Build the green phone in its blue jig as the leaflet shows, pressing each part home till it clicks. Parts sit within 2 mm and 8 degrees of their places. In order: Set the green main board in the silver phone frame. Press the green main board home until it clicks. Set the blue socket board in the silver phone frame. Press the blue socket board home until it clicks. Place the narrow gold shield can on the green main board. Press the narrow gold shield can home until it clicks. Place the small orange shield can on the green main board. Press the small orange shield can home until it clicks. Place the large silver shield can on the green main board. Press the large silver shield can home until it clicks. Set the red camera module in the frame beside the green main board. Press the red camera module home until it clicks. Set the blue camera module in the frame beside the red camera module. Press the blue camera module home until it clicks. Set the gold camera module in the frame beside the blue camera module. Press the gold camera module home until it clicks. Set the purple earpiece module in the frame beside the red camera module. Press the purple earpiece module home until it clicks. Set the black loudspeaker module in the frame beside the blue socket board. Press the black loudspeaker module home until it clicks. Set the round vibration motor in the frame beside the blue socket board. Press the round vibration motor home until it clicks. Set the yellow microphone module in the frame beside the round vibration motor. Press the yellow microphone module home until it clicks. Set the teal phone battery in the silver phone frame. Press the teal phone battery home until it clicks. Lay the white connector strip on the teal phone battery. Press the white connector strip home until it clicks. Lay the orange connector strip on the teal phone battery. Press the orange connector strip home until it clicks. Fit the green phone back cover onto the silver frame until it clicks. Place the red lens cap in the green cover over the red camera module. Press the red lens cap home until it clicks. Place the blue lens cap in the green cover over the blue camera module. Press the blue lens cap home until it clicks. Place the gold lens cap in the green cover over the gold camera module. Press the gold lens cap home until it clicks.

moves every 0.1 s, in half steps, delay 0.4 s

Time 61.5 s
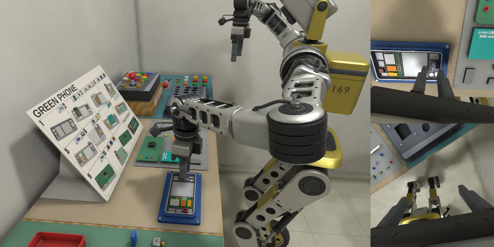C528 R555561506500600500537500593110e599519562 L500618385500600500529500596022e541548328

L500500605500518500500e433484591
L500500607502516500500e441490594
L500500607502516502500e450492599
L500500607500518502500
L498500607500518500500
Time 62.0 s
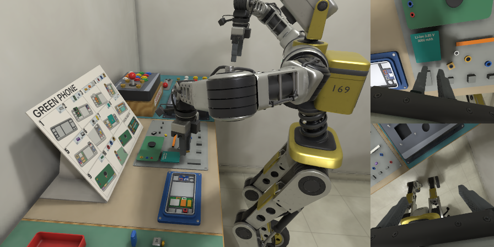C528 R555561506500600500537500593110e599519562 L500618414500600500544500590022e518541348

L500500607502518500500
L499500603502516500500
L500500593500516500500e491502586
L499500577500514500500e497502573
L498502555500512502500e500504551
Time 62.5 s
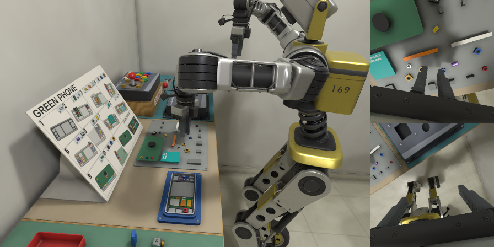C528 R555561506500600500537500593110e599519562 L500618442500600499557501582022e505539375

L499502535502508502500e501502530
L500502516e500502514
hold
hold
L500500500
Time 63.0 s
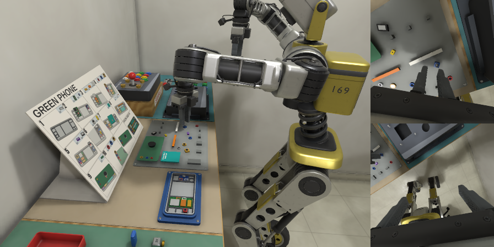C528 R555561506500600500537500593110e599519562 L500618464500600500568500573022e503541396

L500502500
L500512500
L502522500
L500526500
L500522500
L500516500
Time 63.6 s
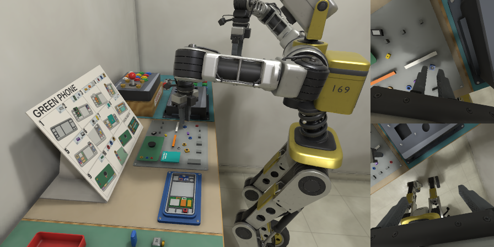C528 R555561506500600500537500593110e599519562 L500619467500600501569500572022e503541398

L500510500
hold
hold
L500500500500498500484
hold
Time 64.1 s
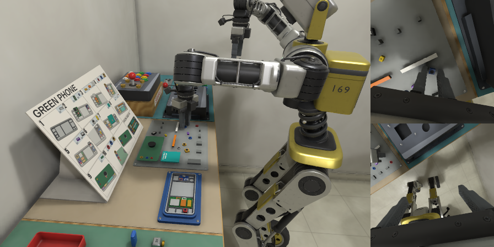C528 R555561506500600500537500593110e599519562 L500624467500600501569500572022e502544399

hold
hold
hold
hold
L500488500
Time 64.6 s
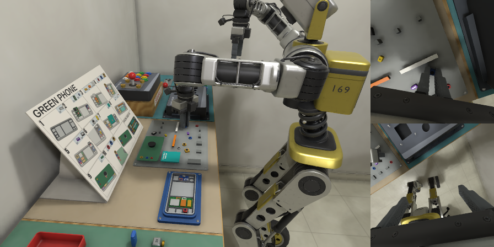C528 R555561506500600500537500593110e599519562 L500625467500600500568500573012e502545399

L500476498
L498468486500496500500
L499470470500492498500
L500478445500488498500
L497488426498484500500e504480433
L496494408498482500500e510484416
L497498397500484500500e517492400
L498502391500484500500e525500397
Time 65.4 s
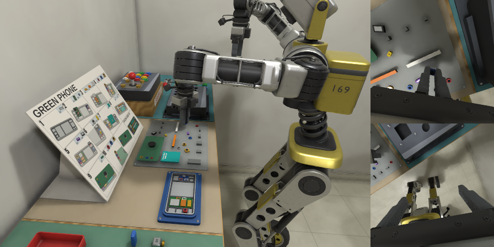C528 R555561506500600500537500593110e599519562 L500619464500600501566500575012e502542395

L496500393500482500500e533496398
L496500393498482498500
L496500393498484498500
L496502393500484500500
L496500393500484500500
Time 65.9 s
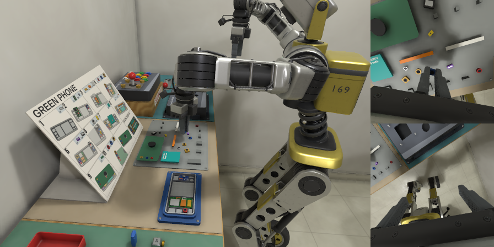C528 R555561506500600500537500593110e599519562 L499617439499600501554500584012e506539371

L496500393498482500500
L496500393498482500500
L496500393500482500500
L496500393500484500500
L496500393498484500500
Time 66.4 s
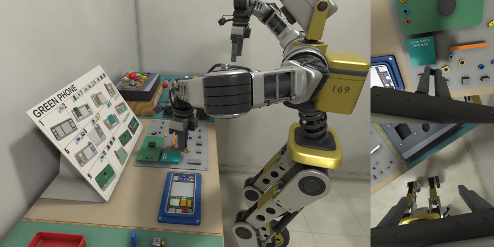C528 R555561506500600500537500593110e599519562 L498617411500600501541499591012e520541345

L496500393498482500500
L496500393498482500500
L496502395498484500500e571526475
L498504405500484498500e556526483
L496506422500486498500e541520490
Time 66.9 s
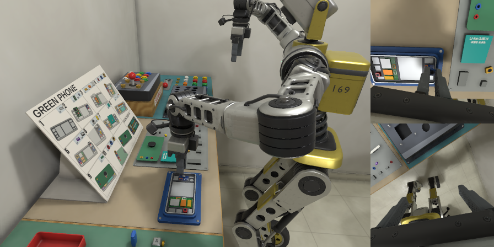C528 R555561506500600500537500593110e599519562 L497617383500600501526499597012e542548327

L498510444498488500500
L499514466498492500500
L500514484
L499512494
L498510500
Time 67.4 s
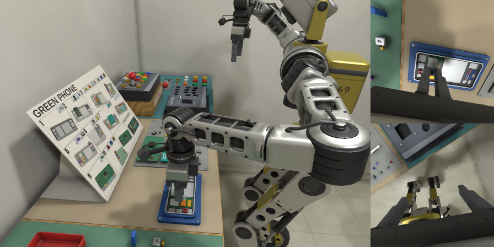C528 R555561506500600500537500593110e599519562 L497618357500600501511499599012e559555321

hold
hold
hold
hold
L502498500
